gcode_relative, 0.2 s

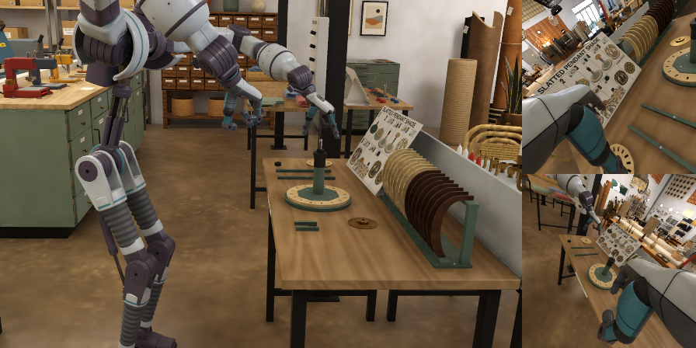R 522 -363 1124, -8 10 -99, 61 79 3, 23, tips 24 28 133, 25 88 135, 9 54 92. L 687 343 976, 0 0 -100, -97 25 0, 86, tips 22 14 152, 22 -130 153, 9 -54 94. Base. Camera 880 -1811 1437, -19 94 -29, 98 21 2

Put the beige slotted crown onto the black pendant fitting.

T1 G91 G1 X0.0 Y0.0 Z0.0 A0.0 B0.0 C0.0 S23.3
T2 G91 G1 X-2.4 Y29.1 Z-34.4 A0.0 B0.1 C-0.5 S85.4
